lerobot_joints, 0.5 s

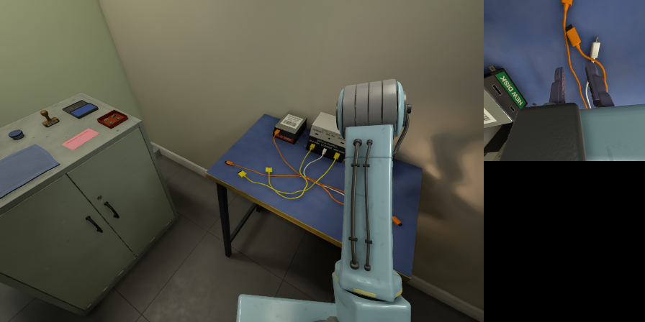R joints -3 47 -29 99 -17 54 94, 528 -213 66, -24 -33 -91, -81 59 0, 29. Torso joints 540. Base. Camera 21 192 680, 70 6 -71, 9 -100 0
{"j1.pos": -3.2, "j2.pos": 46.6, "j3.pos": -29.3, "j4.pos": 98.8, "j5.pos": -16.8, "j6.pos": 53.5, "j7.pos": 94.5, "grip.pos": 41, "t1.pos": 540.3, "forward.pos": 0.0, "left.pos": 0.0, "turn_left.pos": 0.0}

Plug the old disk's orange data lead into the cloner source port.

{"j1.pos": 5.8, "j2.pos": 48.1, "j3.pos": -32.7, "j4.pos": 100.3, "j5.pos": -10.8, "j6.pos": 55.7, "j7.pos": 97.9, "grip.pos": 41, "t1.pos": 540.3, "forward.pos": 0.0, "left.pos": 0.0, "turn_left.pos": 0.0}
